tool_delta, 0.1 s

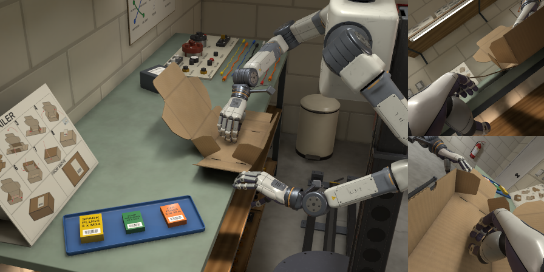R 115 845 1569, -8 98 -18, -37 -20 -91, 10, tips 14 35 124, 22 60 126, 4 60 125, -12 60 122, -28 62 109. L 140 877 1284, -67 64 37, 56 77 -31, 67, tips 15 -6 125, 21 -88 125, 4 -87 126, -13 -89 121, -28 -91 109. Base. Camera 1704, 1 47 88, 100 -1 0

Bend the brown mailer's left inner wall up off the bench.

R501496510500501500513t501487503i500500500m500500500r500500500l500500500 L501468480500513511501t500500500i500501500m500498499r500500500l500500500 B500500500
